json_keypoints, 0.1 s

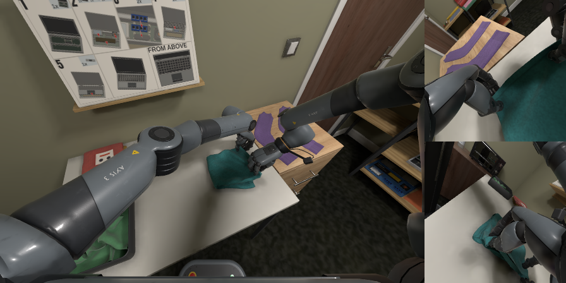R 466 -180 69, -3 17 -99, -26 95 17, 0, tips 15 36 124, 24 51 125, 6 52 125, -13 48 121. L 621 -145 27, -5 19 -98, -31 93 20, 21, tips 17 -27 123, 25 -66 125, 6 -64 125, -14 -62 121. Base. Head 0 49. Camera 129 2 639, 66 0 -75, 0 -100 0
{"right": {"points": [470.2, -199.5, 187.3, 468.5, -189.0, 67.4, 463.4, -170.0, 70.8], "thumb": [15.4, 35.7, 124.0], "index": [23.8, 50.7, 125.0], "middle": [5.6, 52.0, 125.2], "ring": [-12.6, 47.7, 120.8]}, "left": {"points": [627.4, -168.1, 144.1, 614.6, -125.5, 30.7, 627.5, -164.0, 22.4], "thumb": [16.8, -26.7, 123.4], "index": [25.2, -65.5, 124.6], "middle": [5.6, -63.7, 124.6], "ring": [-13.9, -61.8, 121.4]}, "base": [0.0, 0.0, 0.000], "head": [0.000, 0.849]}

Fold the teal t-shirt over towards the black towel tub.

{"right": {"points": [469.6, -200.9, 187.3, 468.0, -190.3, 67.3, 462.9, -171.3, 70.7], "thumb": [21.7, 72.4, 105.5], "index": [21.8, 27.6, 113.0], "middle": [5.6, 39.9, 118.7], "ring": [-12.3, 48.2, 120.7]}, "left": {"points": [626.3, -167.7, 144.3, 614.7, -128.6, 30.2, 625.2, -159.8, 23.4], "thumb": [16.3, -29.7, 123.4], "index": [25.2, -60.5, 124.5], "middle": [5.6, -58.6, 124.6], "ring": [-12.9, -55.7, 121.4]}}
